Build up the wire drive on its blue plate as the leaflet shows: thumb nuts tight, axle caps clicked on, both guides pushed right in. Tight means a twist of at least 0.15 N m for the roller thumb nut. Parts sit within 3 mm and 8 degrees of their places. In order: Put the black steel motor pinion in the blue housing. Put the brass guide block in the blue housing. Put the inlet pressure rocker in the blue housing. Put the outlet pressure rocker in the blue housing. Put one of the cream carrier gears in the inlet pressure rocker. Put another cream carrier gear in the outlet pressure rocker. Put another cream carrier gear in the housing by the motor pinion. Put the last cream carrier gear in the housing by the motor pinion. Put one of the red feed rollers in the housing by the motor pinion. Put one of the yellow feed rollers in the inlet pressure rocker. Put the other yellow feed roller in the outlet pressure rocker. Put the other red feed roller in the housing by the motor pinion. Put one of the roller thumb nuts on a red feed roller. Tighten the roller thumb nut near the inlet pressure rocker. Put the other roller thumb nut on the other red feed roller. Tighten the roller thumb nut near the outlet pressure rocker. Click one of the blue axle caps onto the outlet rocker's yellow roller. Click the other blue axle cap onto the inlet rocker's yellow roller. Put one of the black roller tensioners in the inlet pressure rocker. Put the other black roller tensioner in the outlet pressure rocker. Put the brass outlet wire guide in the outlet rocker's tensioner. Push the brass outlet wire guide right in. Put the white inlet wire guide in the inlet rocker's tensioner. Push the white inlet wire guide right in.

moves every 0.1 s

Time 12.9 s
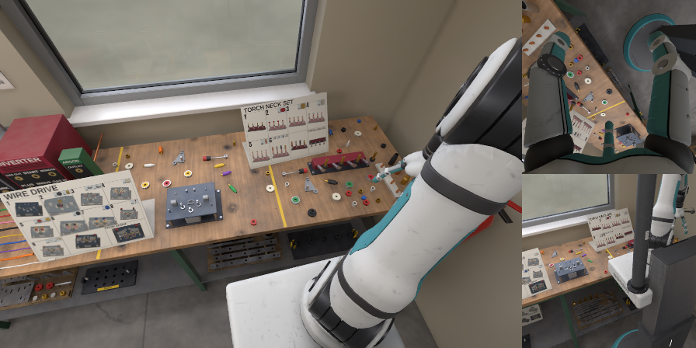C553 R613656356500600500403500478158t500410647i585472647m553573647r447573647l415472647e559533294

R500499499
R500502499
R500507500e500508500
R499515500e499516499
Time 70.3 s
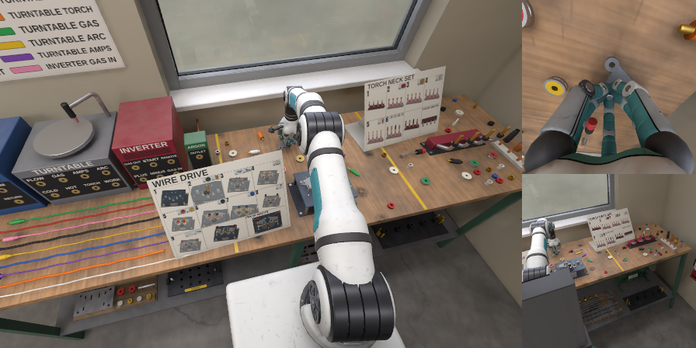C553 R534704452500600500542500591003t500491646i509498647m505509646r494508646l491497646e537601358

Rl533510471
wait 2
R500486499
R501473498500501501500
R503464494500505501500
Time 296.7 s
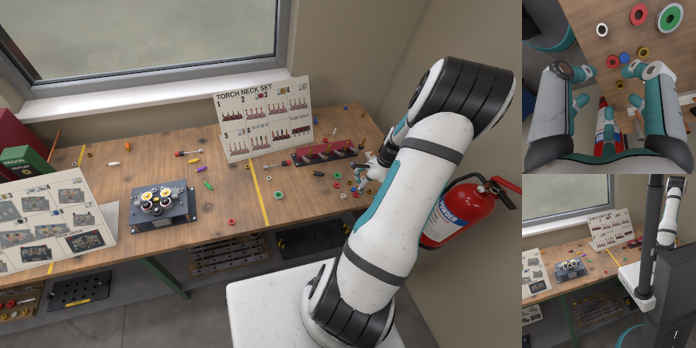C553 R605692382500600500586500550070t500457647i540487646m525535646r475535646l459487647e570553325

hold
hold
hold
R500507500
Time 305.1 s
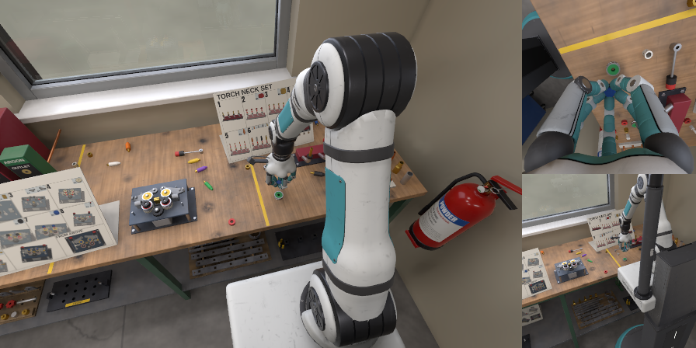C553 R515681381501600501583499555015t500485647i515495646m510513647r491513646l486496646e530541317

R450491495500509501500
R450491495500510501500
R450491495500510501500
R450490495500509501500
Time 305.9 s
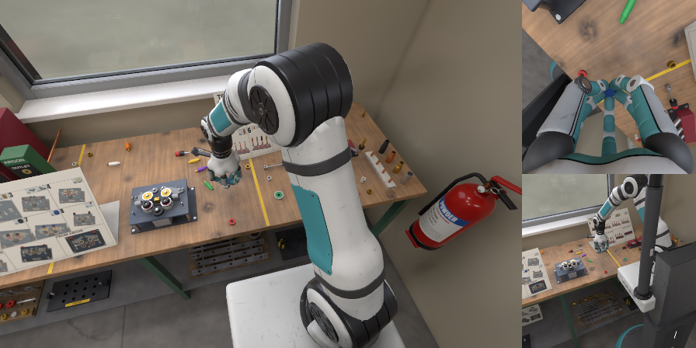C553 R472674378501600500595499531015t500485647i515495646m510513647r491513646l486496647e513543314

R450491495500509501500
R450491495500509501500
R450491495500509501500
R450491495500509501500
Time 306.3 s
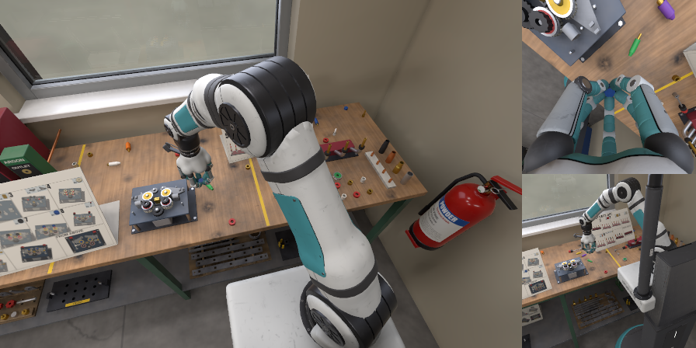C553 R447670376500600500599500515015t500485647i515495646m510513647r491513646l486496647e503547314

R450491495500510501500
R450492495500510501500
R451496495500509501500
R454500495500508500500
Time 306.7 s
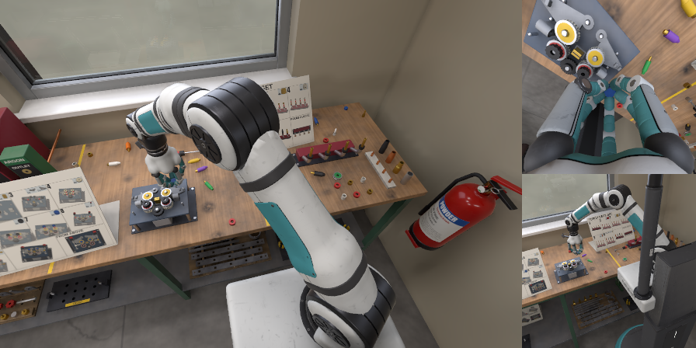C553 R427668374500600500600500502015t500485647i515495646m510513647r491513646l486496647e493554314

R466506496500507500500t501508495i490503495m491491493r506492495
R479510497500505501500
R492506498
R499501499
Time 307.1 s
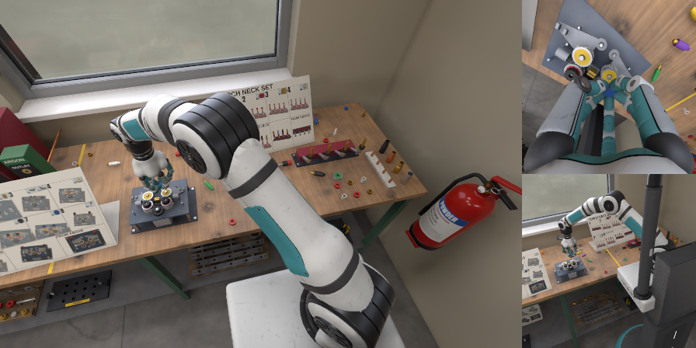C553 R416671373500600500600500495015t500486646i515495646m509513646r491513646l486496647e486561316

hold
hold
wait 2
R503498499
hold
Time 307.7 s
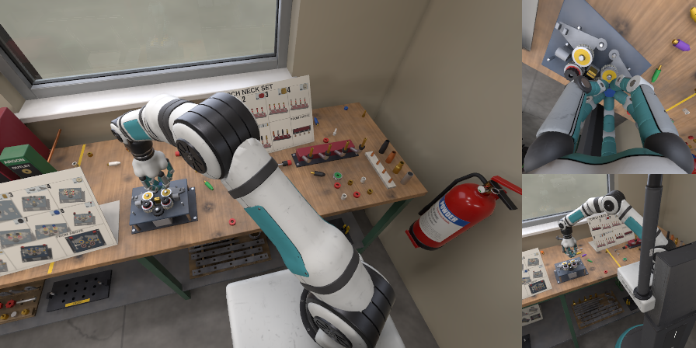C553 R416671373500600500600500495015t500486646i515495646m509513646r491513646l486496647e486561316

hold
hold
R500507500
R500514500
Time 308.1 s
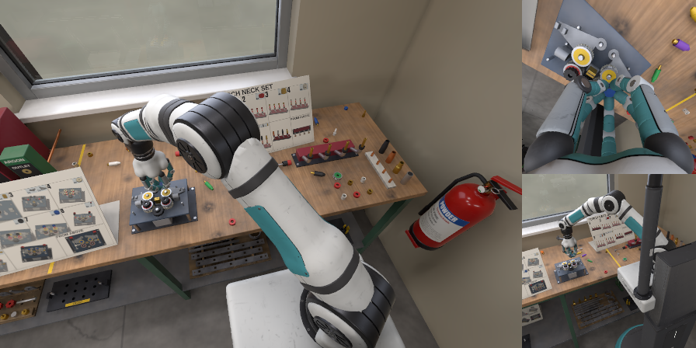C553 R416673373500600500600500495015t500486646i515495646m509513646r491513646l486496647e486562316

R501516499
R501513499
R501507499
hold
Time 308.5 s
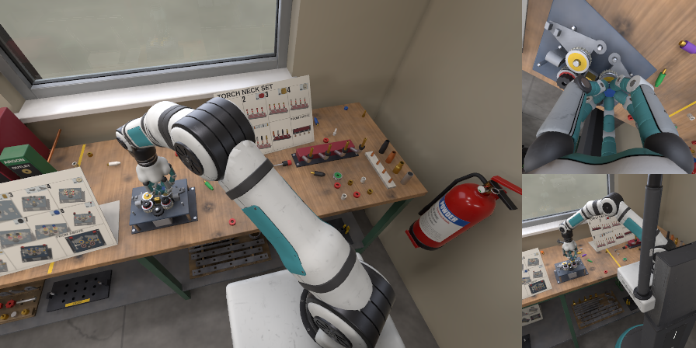C553 R416679373500600500600500495015t500486646i515495646m509513646r491513646l486496647e484564317

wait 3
R501499499
R501500499
hold
R501501499t501507496i491503495m492490493r507493495
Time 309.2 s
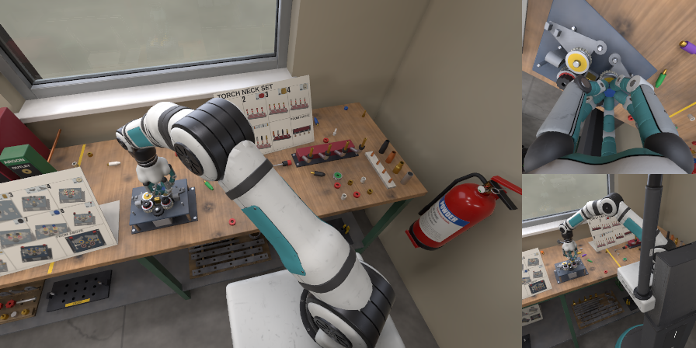C553 R416679373500600500600500495015t500486646i515495646m509513646r491513646l486496647e484564317

R501503499
R501503499
R501503499
R501503499
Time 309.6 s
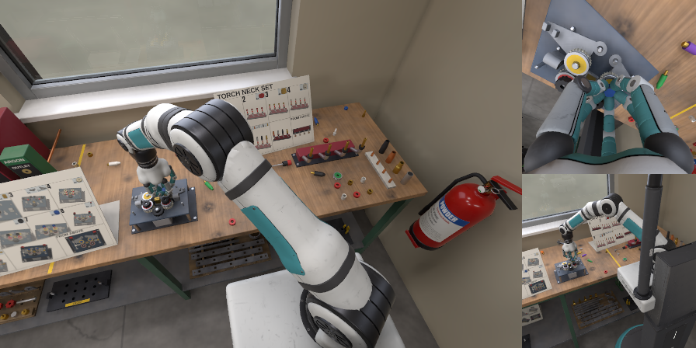C553 R415681373500600500600500495015t500485646i515495646m509513646r491513646l486496647e484565318

R501503499
R501503500
R501503500
hold
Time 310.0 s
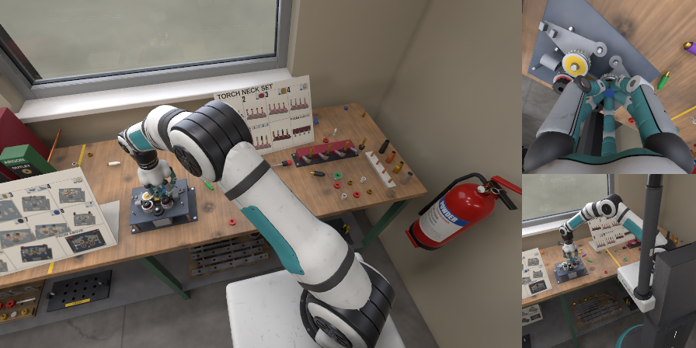C553 R415682373500600500600500495015t500485646i515495646m509513646r491513646l486496647e483566318

Rt501505498i493502497m494492495r505494497l507503496
Rt500502499i498501499m498497498r502498499l502501499
Rt500499500i501500500m500501500r500501500l499500500
R502502499
Rt500499500m500501500r500501500
Rt500499500i501499500m501501500r500501500l499499500
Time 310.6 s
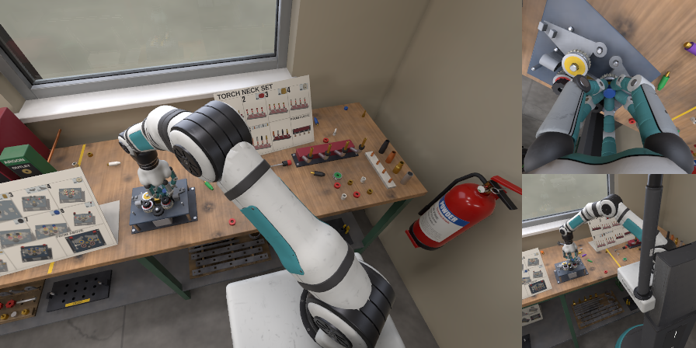C553 R415683373500600500600500495018t500484646i516495646m510515647r490514647l485496647e483566318

Rt500497500i503499500m502502500r498502500l497499500
Rt500496500i504498500m503503500r497503500l496498500
Rt500497500i503499500r497504500l496498500
Rt500499500i501500500m502503500l496498500
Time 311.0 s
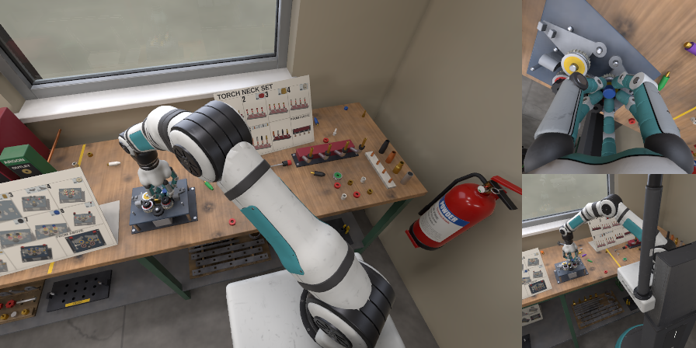C553 R416683373500600500600500495024t500480646i520494646m511516646r488516646l482494646e483566318

Ri499500500m502503500r498503500
Rl498500501
Rr501499500l501501501
Rm500501501l500501500
Rm499499501
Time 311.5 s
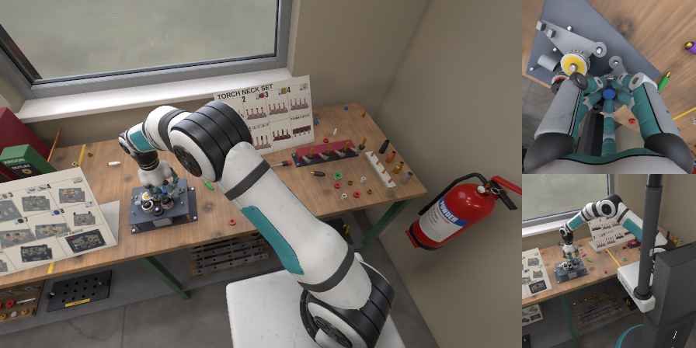C553 R416683373500600500600500495027t500480646i519494646m513519646r487518646l480494647e483566318

R501496500
R501487500m499498500
R503476501t500498500i502500500m501500500r499501500l498499500
R513470507500499500500t500494500i506498500m503503500r497504500l495498500
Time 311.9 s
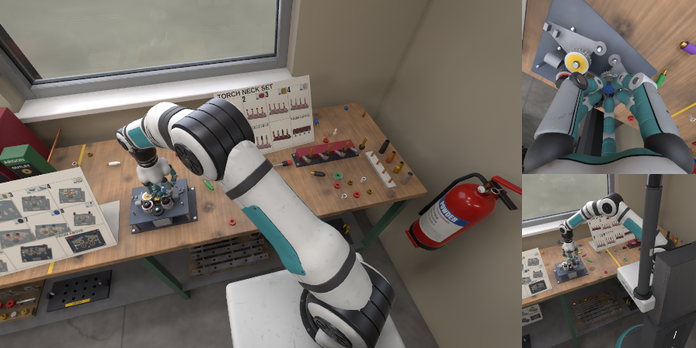C553 R416678373500600500600500495026t500480646i519494646m512518647r488517646l480494646e485564317

R525469516t500491500i509497500m505506500r495507500l492497500
R533474523500498500500t500489500i511496500m506509500r494509500l490496500
R537480526500498500500t500489500i511496500m507510500r493509500l489496500
R539484527500498500500t500489500i511496500m507510500r493510500l489496500
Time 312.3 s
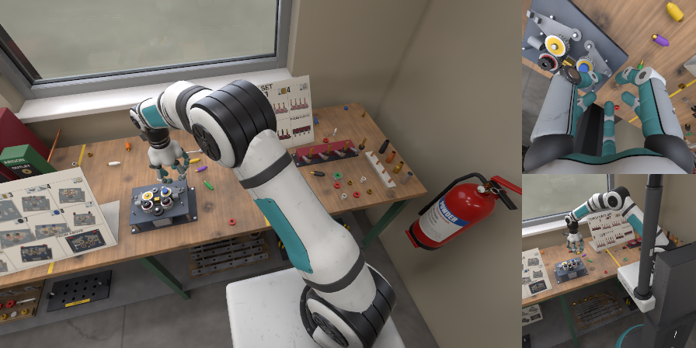C553 R429667383500600500600500497048t500467647i530490646m518526646r482526646l470490646e493557318

R539485526500498500500t500489500i511497500m507510500r493510500l489496500
R536487523500498499500t500489500i511497500m507509500r493510500l489496500
R530489520500498499500t500489500i512496500m507509500r493509500l489496500
R517493512t500489500i512496500m507509500r493509500l489496500
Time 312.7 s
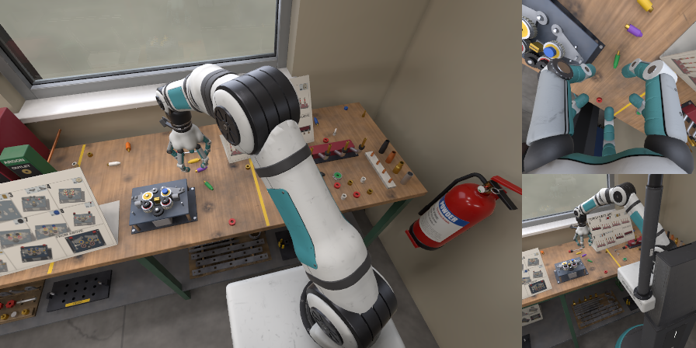C553 R442662392500600500600500500073t500455647i542487646m526536647r474536646l458486646e501554321

R506497503t500489500i511496500m507510500r493509500l489497500
Rt500489500i511496500m507510500r493510500l489497500
Rt500489500i511496500m507510500r493510500l488496500
Rt500489500i511497500m507509500r493510500l488496500
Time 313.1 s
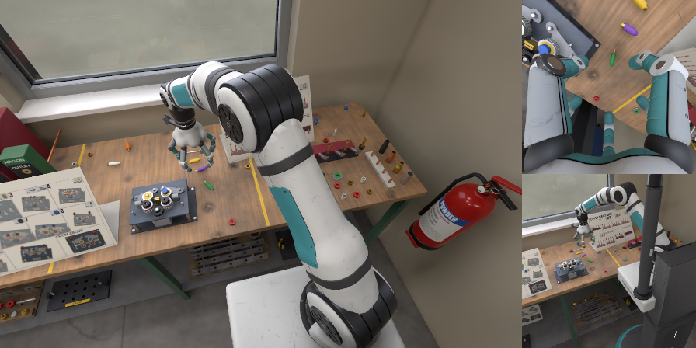C553 R445661394500600500600500501104t500439647i557481646m535549647r465549646l443482646e501554322

Rt500489500i511497500m507509500r493509500l489496500
Rt500489500i511497500m507509500r493509500l489497500 B500499500
Rt500488500i511496500m507510500r493509500l489497500 B501494500
Rt500490500i511496500m507510500r493509500l489496500 B503486500
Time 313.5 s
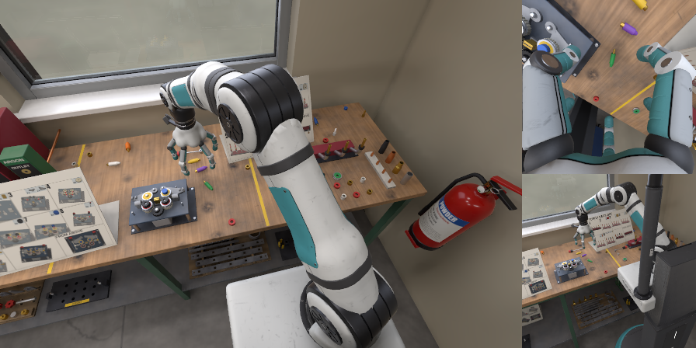C553 R445661394500600500600500501133t500425647i570477647m544560647r456560647l429477647e502554322

Rt500490500i511496500m507509500r493509500l489496500 B506477501
Rt500491500i511497500m506509500r493509500l490496500 B508467501
Rt500491500i508498500m504506500r495507500l492498500 B509459500
Rt500495500i504499500l496499500 B511452500
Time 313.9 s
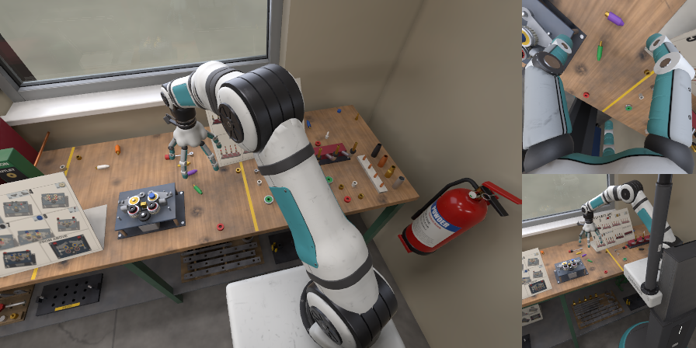C553 R446661395500600500600500501158t500412647i585473646m552572647r448572646l416472647e502554322

B512446501
B513441501
B514438501
B515436501
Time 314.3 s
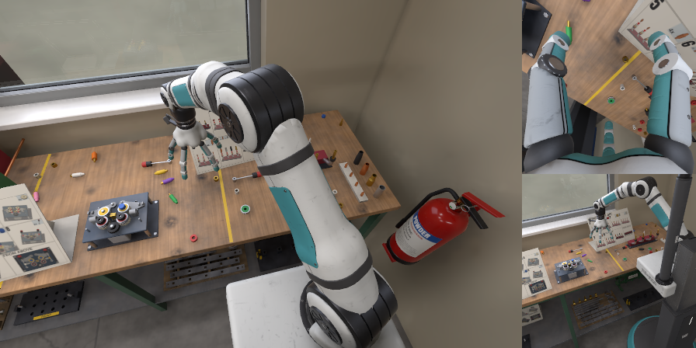C553 R445661394500600500600500501158t500410647i586472646m553573647r447573647l414472647e502554322

B515435501
R501499499 B515435501
B514437500
B513440500
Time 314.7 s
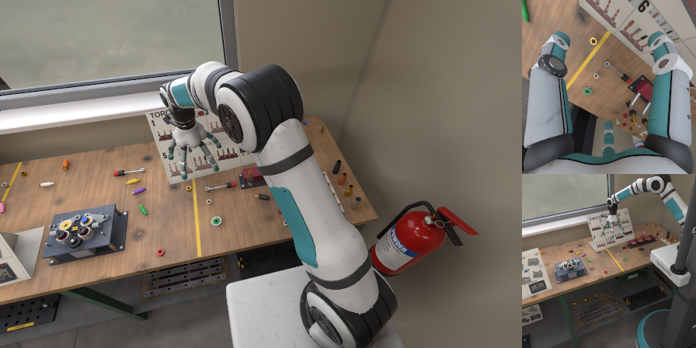C553 R445661394500600500600500501158t500410647i586472646m553573647r447573647l414472647e501554321

B512445501
B511451501
B510459500
B508467500
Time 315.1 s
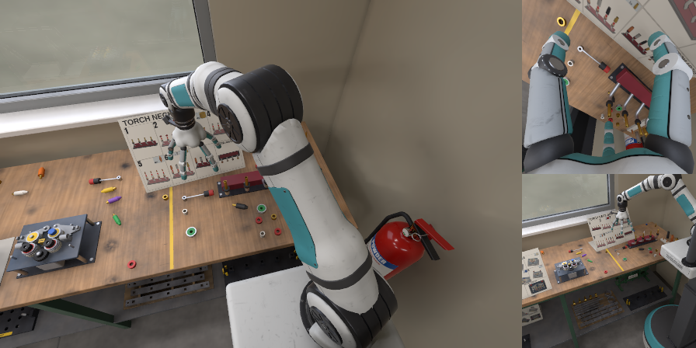C553 R445661394500600500600500501158t500410647i586472646m553573647r447573647l414472647e500554321

B505475501
B503484501
B502493500
hold
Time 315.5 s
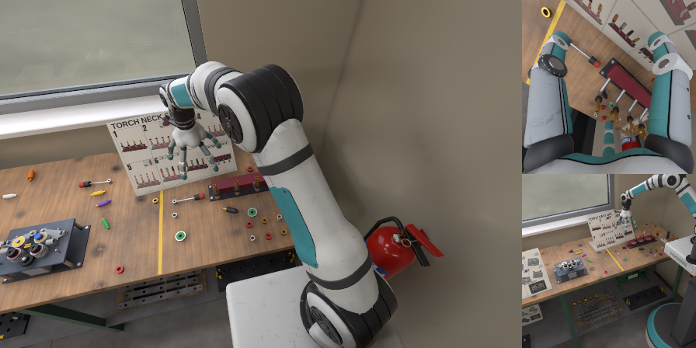C553 R445661394500600500600500501158t500410647i586472646m553573647r447573647l414472647e500554321

hold
hold
hold
hold
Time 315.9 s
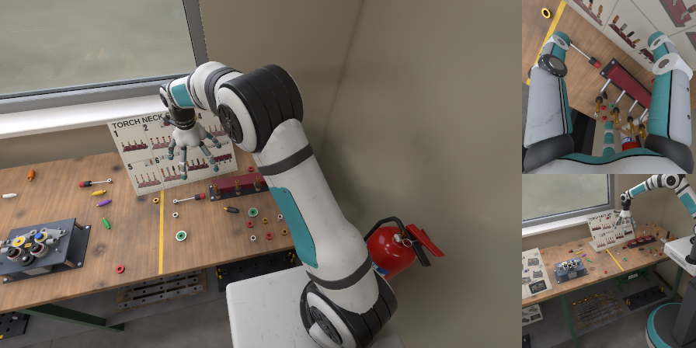C553 R445661394500600500600500501158t500410647i586472646m553573647r447573647l414472647e502554322

hold
hold
R512498507
R524498515
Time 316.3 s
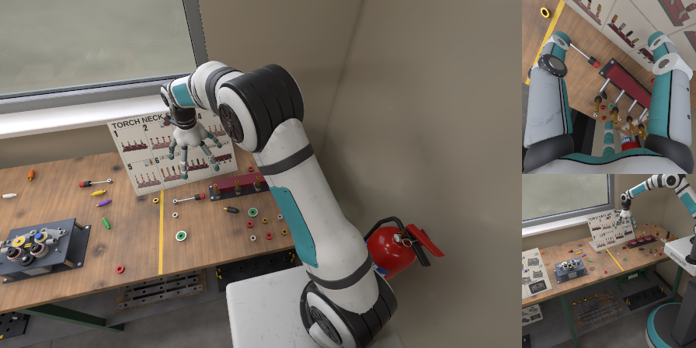C553 R447661396500600500600500501158t500410647i586472646m553572647r447573647l414472647e502554322

R535498523
R541499527500499500500
R544499529
R545499530
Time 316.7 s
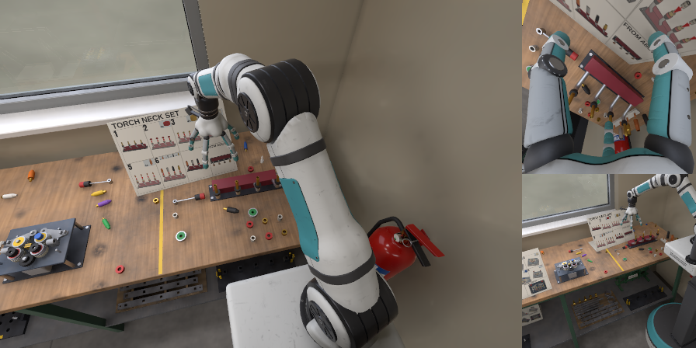C553 R461661405500600499600500502158t500410647i586472646m553572647r447573647l414472647e509554327

R545500530500499500500
R545502530
R544505530501499500500
R544507529
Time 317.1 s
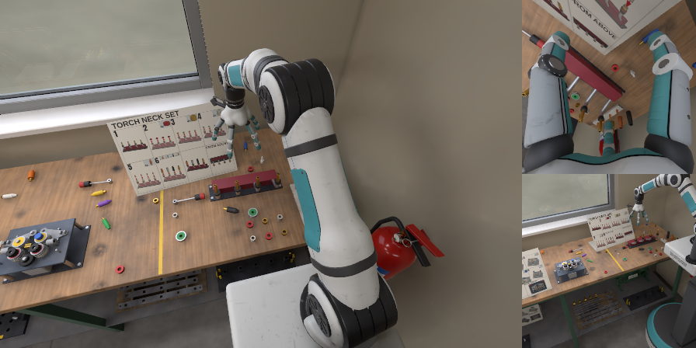C553 R483662421500600499600500503158t500410647i586472646m553572647r447573647l414472647e516558334

R544510529
R544512529
R543515528500499500500
R542517528
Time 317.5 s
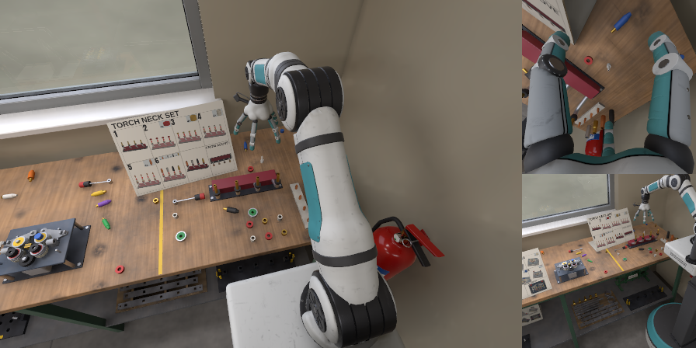C553 R502668434500600499600500504158t500410647i586472646m553572647r447573647l414472647e523566342

R541519528
R541521527501499499500
R540523526
R539523526
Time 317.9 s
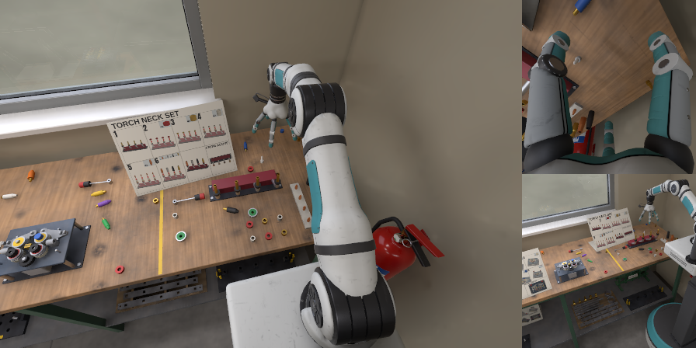C553 R520678446500600499600500505158t500410647i586472646m553573647r447573647l414472647e530579351

R538524525501499500500
R535525523
R526524516
R516520510
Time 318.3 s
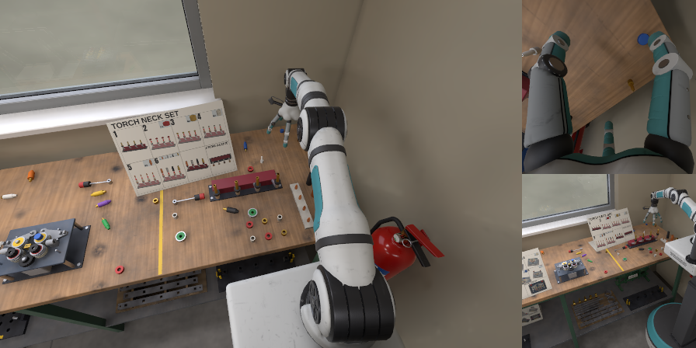C553 R534689456500600499600500506158t500410647i586472646m553573647r447573647l414472647e537598358

R507510504
hold
hold
hold
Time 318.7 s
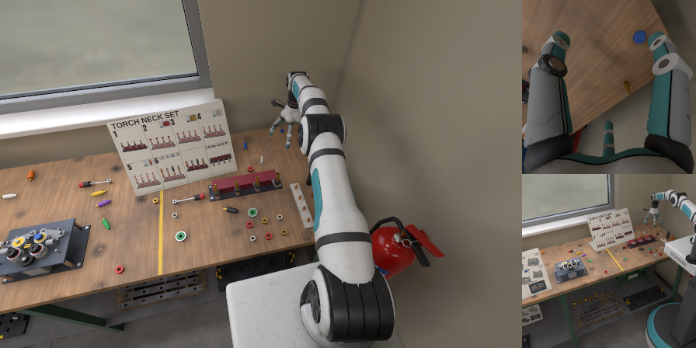C553 R536692457500600500600500506158t500410647i586472646m553572647r447573647l414472647e538602358

R500500499
hold
R501504499
R501511499
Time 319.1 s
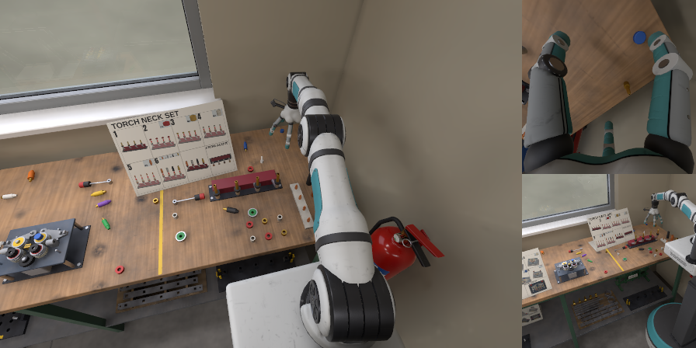C553 R536692457500600500600500506158t500410647i586472646m553573647r447573647l414472647e538603359

R501519499
R501523499500500501500
R501522499
R501517498
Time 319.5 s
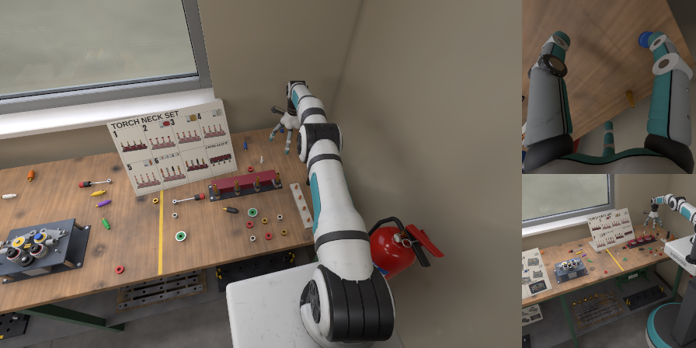C553 R536702458499600500600501506158t500410647i586472646m553572647r447573647l414472647e538611359

R501510498
hold
R501500495
R502499489
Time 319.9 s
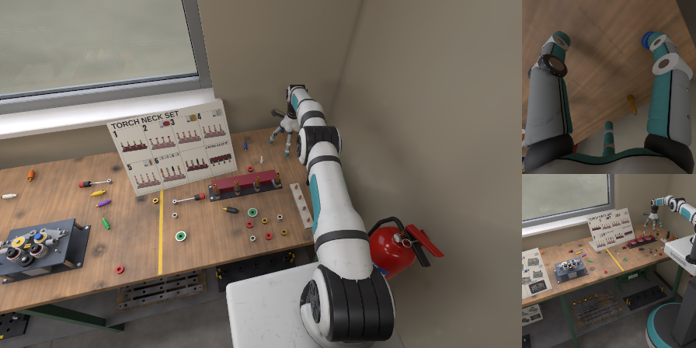C553 R536705457499600500600501506158t500410647i586472646m553572647r447573647l414472647e538612359

R504499484
R505499481
R504499481
R504499482i499500501
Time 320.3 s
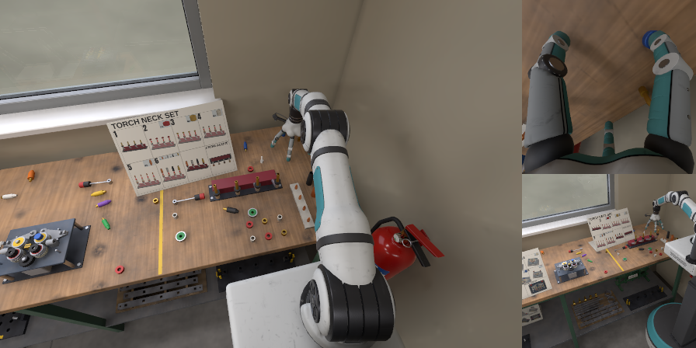C553 R538705450499600500600501506158t500410647i586472646m553572647r447573647l414472647e539598358

R504499482
R504499482i498500501
R504499482
R504499482
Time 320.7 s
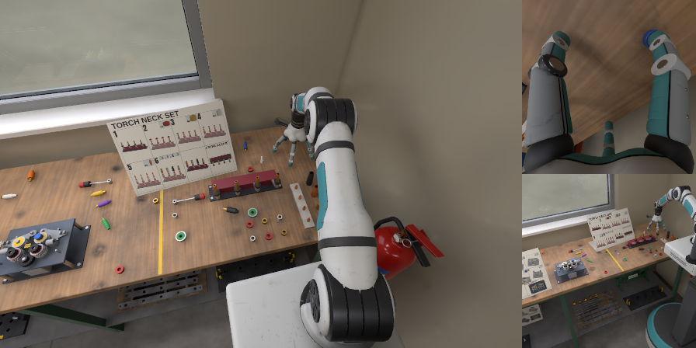C553 R540705442499600500600501506158t500410647i586472647m553572647r447573647l414472647e540589355

R504499483
R505499483
R505499482
R504499482i498501501
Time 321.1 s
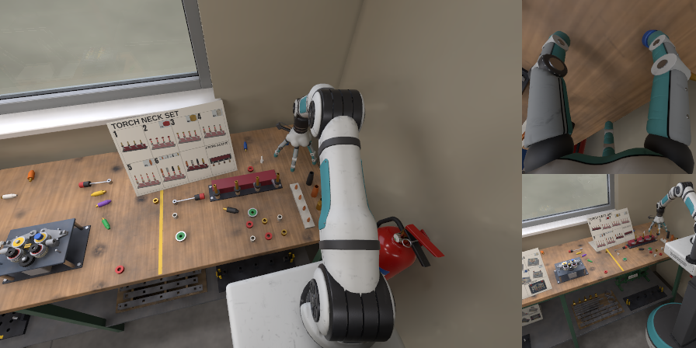C553 R541705436499600500600501506158t500410647i586472647m553573647r447573647l414472647e541582353

R504500483
R504500483i498501500
R503499487
hold
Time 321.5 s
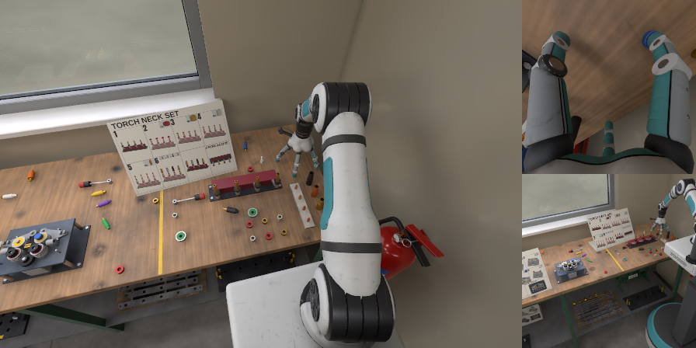C553 R543705429499600500600501506158t500410647i585472647m553573647r447573647l414472647e541577350

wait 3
Ri500500501
hold
R500500499
Ri501500500
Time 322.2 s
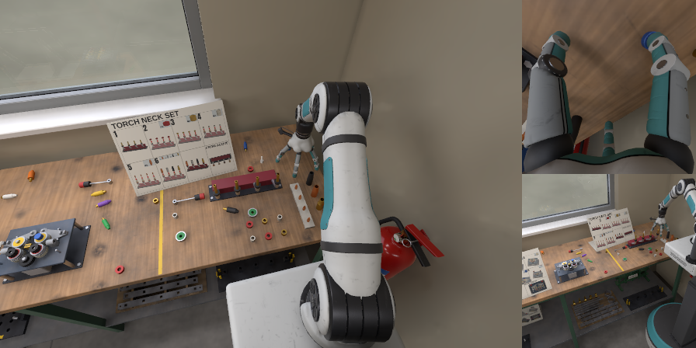C553 R543705429499600500600501506158t500410647i585472647m553572647r447573647l414472647e541576350

hold
hold
R500487499
R500476499t500502500i498500500m499499500r501499500l502501500
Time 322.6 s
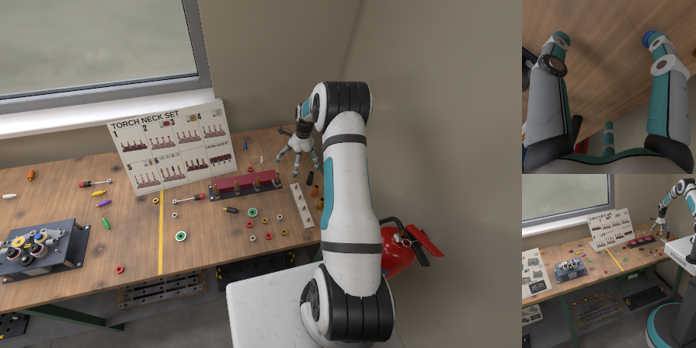C553 R543703428499600500600501506158t500410647i586472647m553572647r447573647l414472647e541575350

R500479501t500505500i495501500m497496500r503496500l505502500
R499490503500501500500t500508500i492502500m495494500r505493500l508502500
R498494504500502500500t500510500i491503500m494492500r506492500l509503500
R498494504500502500500t500509499i490503499m494492499r506492499l510503499
